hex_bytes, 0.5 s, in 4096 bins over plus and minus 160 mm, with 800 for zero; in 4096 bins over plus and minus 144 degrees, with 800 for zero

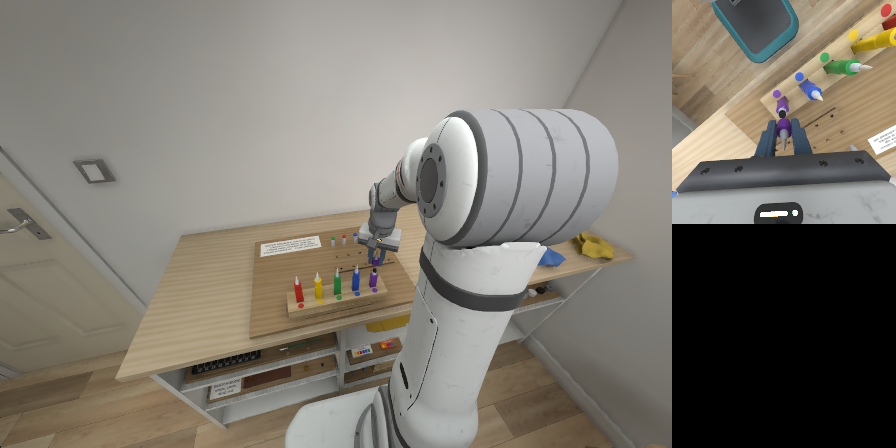R 121 506 469, 0 100 1, -95 0 32, 20. Base. Camera 679, 0 62 79, 100 0 0

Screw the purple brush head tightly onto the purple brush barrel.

84F7EA8707FF7FD7E9FFF800800800
